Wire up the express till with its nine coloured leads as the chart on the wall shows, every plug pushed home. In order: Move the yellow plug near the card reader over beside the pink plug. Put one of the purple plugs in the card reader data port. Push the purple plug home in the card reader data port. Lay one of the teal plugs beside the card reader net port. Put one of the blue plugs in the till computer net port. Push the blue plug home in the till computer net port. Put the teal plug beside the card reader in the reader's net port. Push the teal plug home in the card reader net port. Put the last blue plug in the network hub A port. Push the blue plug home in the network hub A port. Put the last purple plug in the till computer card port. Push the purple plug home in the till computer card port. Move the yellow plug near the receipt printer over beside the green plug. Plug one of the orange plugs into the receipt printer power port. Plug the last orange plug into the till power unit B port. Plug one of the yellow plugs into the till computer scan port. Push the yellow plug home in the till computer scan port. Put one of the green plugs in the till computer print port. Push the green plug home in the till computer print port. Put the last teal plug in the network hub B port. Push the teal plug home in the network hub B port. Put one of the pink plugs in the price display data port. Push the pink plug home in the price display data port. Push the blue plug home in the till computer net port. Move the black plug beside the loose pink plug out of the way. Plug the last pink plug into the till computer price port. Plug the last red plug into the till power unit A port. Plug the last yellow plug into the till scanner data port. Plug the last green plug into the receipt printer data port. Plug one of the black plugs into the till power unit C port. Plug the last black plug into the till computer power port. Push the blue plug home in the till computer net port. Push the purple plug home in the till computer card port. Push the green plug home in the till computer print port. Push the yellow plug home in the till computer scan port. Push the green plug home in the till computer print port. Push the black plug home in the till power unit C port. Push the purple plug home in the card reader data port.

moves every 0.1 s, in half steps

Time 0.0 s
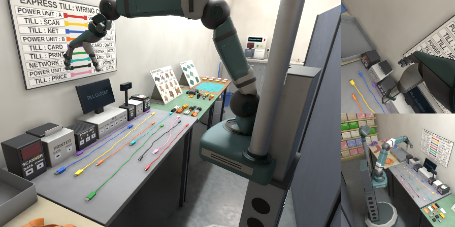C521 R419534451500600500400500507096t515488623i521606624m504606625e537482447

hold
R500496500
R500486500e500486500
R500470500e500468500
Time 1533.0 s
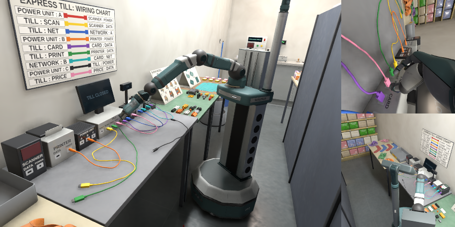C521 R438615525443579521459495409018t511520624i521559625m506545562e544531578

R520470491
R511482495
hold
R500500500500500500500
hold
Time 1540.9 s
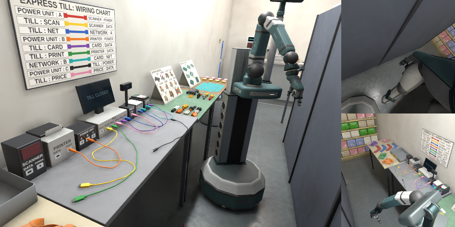C521 R684580547509597523506522403072t515488623i516606624m506543575e655470630

R500500498 B522499500
B535500505
B545500510
B554501509
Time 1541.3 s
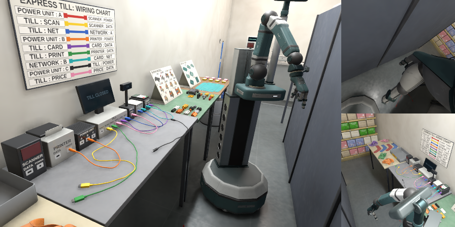C521 R684580533509597522505522403072t515488623i516606624m506543575e657470617

B560501508
B564501508
B564501506
B562502506
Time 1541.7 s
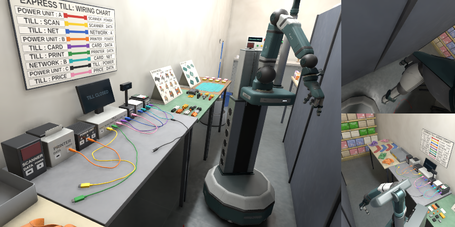C521 R688580506509597523506522403072t515488623i516606624m506543575e660470591

B557502505
B550502503
B541502501
B530501500
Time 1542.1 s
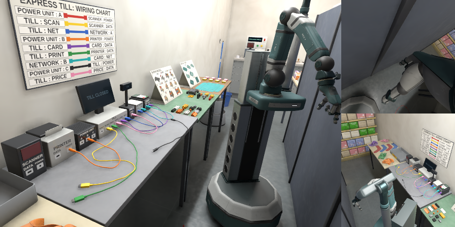C521 R692580485509597523507522403072t515488623i516606624m506543575e663470569

B517501498
B506501497
B500501493
B499501485
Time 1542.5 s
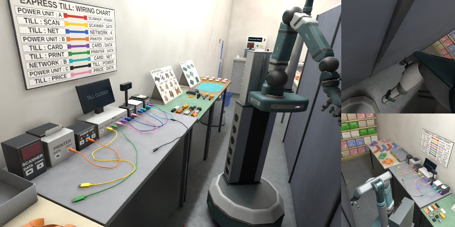C521 R692580481509597523506522403072t515488623i516606624m506543575e663470564

B500501477
B500501470
R498500500 B500501463
R498500500 B500501456
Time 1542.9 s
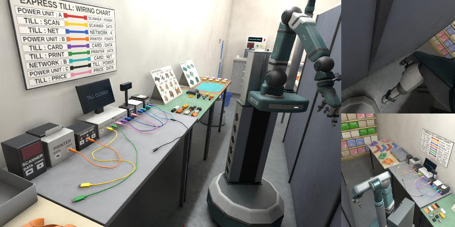C521 R683580478511597522498522403072t515488623i516606624m506543575e662470564

B500501449
B500501443
B500501438
B500501433
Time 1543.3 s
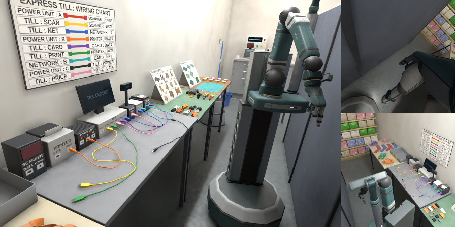C521 R666580476514597520482522404072t515488623i516606624m506543575e659470564

R498500500 B500501428
B500501424
B500501421
B500501419
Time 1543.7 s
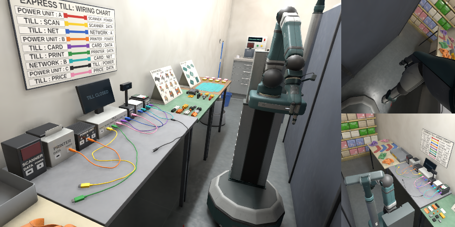C521 R642580478518597516461522411072t515488623i516606624m506543575e655470565

B500501417
B501501416
B501502416
B501502416
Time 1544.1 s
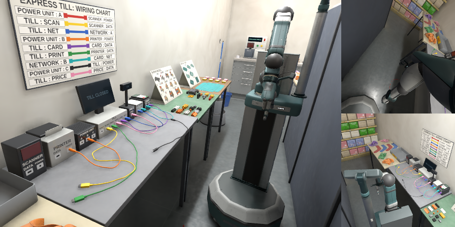C521 R620580484521597512442522421072t515488623i516606624m506543575e652470567

B500502417
B500502419
B501502422
B501502426
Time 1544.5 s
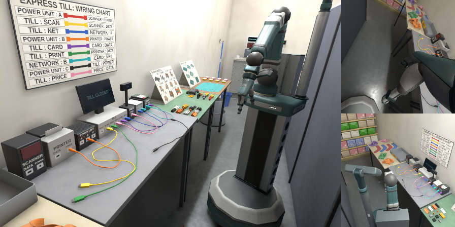C521 R598580498524597506425522438072t515488623i516606624m506543575e649470570

B501502430
B501502435
B501502440
B501502445
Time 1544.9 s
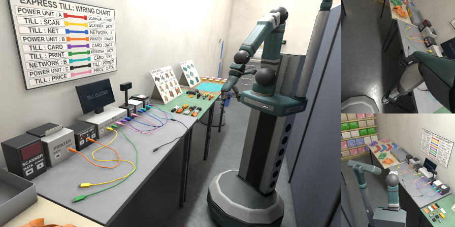C521 R581580514524597501413522456072t515488623i516606624m506543575e647470573

R500500500 B501502452
B501502459
B500502466
B500502474
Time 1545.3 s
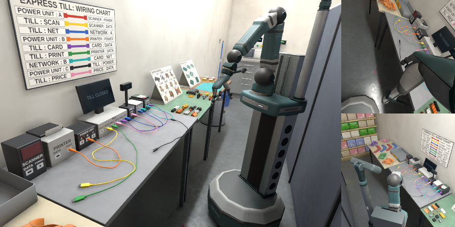C521 R573580525524597497408522468072t515488623i516606624m506543575e646470575

B500502483
R501500498 B501502490
hold
R500500500
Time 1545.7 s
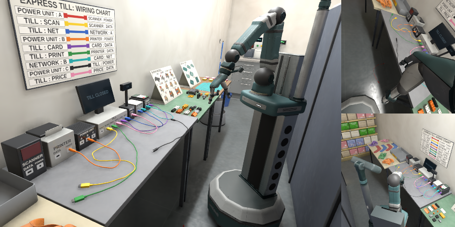C521 R571580528524597497407522471072t515488623i516606624m506543575e645470575

hold
hold
hold
B500500500
hold
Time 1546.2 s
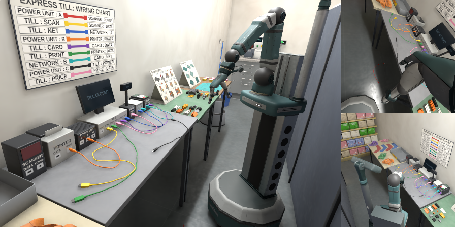C521 R571580528524597497407522471072t515488623i516606624m506543575e645470575

hold
hold
hold
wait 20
R500504500
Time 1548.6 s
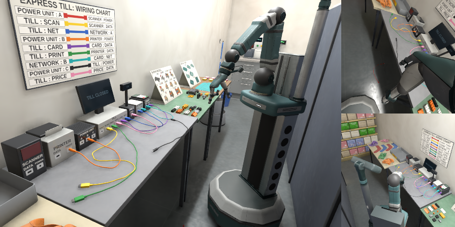C521 R571580528524597497407522471072t515488623i516606624m506543575e645470575

R500512500e500512500
R500520500e502522501
R500524500e502528501
R500528500e502530500
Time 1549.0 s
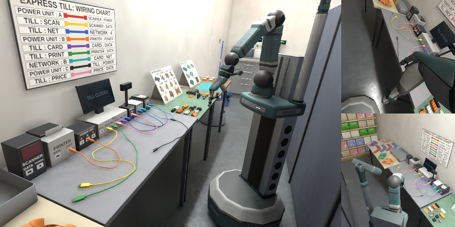C521 R571585528524597497407522471072t515488623i516606624m506543575e645474575

R500536500e500536500
R500542500e498540499
R500548500e495542497
R500552500e493542498
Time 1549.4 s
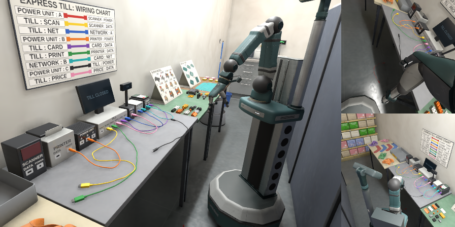C521 R571595528524597497407522471072t515488623i516606624m506543575e645482575

R500548500e498542499
R500542500e500542500
R500540500e500542500
R500540500e500542500
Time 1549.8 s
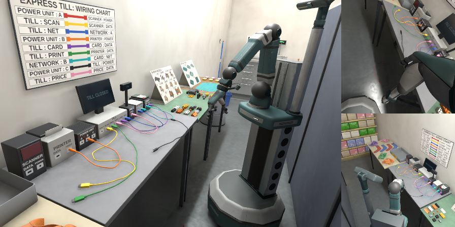C521 R571604528524597497407522471072t515488623i516606624m506543575e644491575

R500540500e500542500
R500538500e502542501
R500540500e500542500
R498544500e498542499
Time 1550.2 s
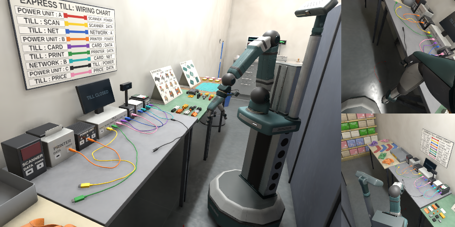C521 R571613528524597497407522471072t515488623i516606624m506543575e644500575

R500542500e500542500
R500542500e500542500
R500542502e500542500
R500540500e500542500
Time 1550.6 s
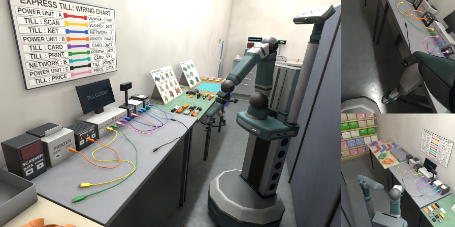C521 R571621528524597497407522471072t515488623i516606624m506543575e644509574

R500538500e502542501
R500542500e500542500
R500544500e500542500
R500542500e500542500
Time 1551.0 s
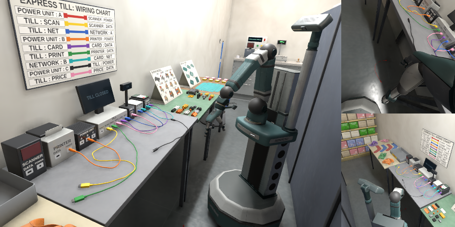C521 R571632528524597497407522471072t515488623i516606624m506543575e644518574

R500540500e502542501
R500542500e500542500
R500542500e500542500
R500540500e500542500
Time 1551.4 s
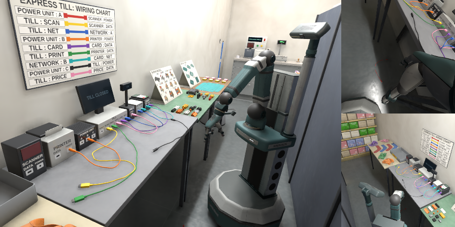C521 R571641528524597497407522471072t515488623i516606624m506543575e644527575

R500542500e500542500
R500542500e500542500
R500542500e500542500
R500542500e500542500
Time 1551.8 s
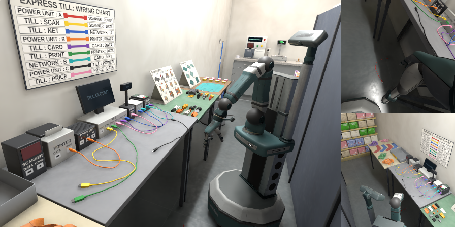C521 R571648528524597497407522471072t515488623i516606624m506543575e644536575

R500542500e500542500
R500542502e500542500
R500542502e500542500
R500540500e500542500
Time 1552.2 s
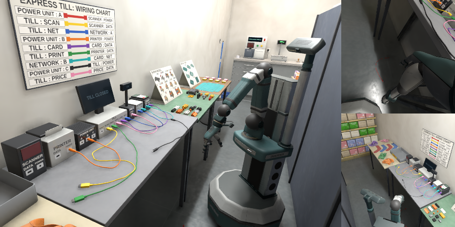C521 R571659528524597497407522471072t515488623i516606624m506543575e644545575

R500540500e500542500
R498538500e500542500
R498540500e500542500
R500542500e500542500
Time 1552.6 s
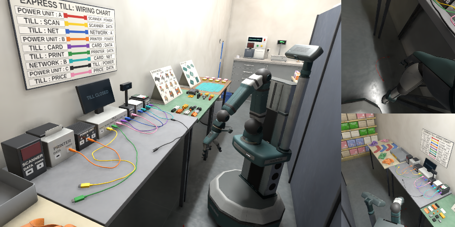C521 R571667528524597497407522471072t515488623i516606624m506543575e644554575

R500544500e500542500
R500542500e500542500
R500540500e502542501
R500534500e507542502
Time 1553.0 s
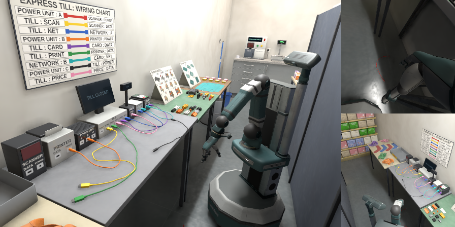C521 R571676528524597497407522471072t515488623i516606624m506543575e644563575

R500526500e507538504
R500520500e505528503
R500514500e500516500
R500508500e500506500
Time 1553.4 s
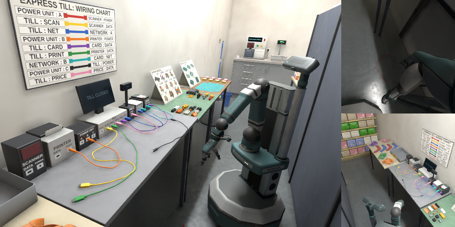C521 R571680528524597497407522471072t515488623i516606624m506543575e646570575

hold
hold
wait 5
R500506500
R500514500e500512500
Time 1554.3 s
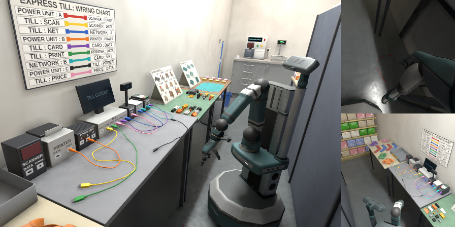C521 R571681528524597497407522471072t515488623i516606624m506543575e645570575

R500524500e502526501
R500532500e502536501
R500542500e498540500
R500552500e495542497
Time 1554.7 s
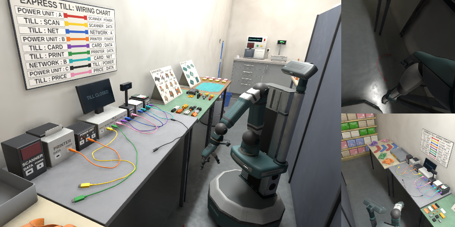C521 R571689528524597497407522471072t515488623i516606624m506543575e645577575

R500554500e493544498
R500548500e496544499
R500544500e500542500
R500542500e500542500
